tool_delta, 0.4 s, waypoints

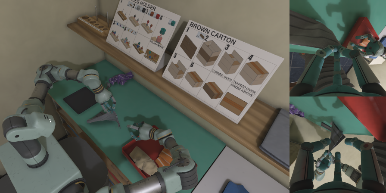R -18 921 635, -73 46 50, -57 -1 -82, 43, tips 0 -29 147, 25 15 147, -26 15 147. L -140 851 714, 42 90 -12, 89 -37 28, 0, tips 0 5 148, 5 -3 148, -9 -8 148. Base. Camera 1043, 4 71 70, 100 -6 0

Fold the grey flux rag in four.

R495542531529508515500t500501500i500500500m500500500 L501500500500500500544t500469478i466520467m536523468 B500501500
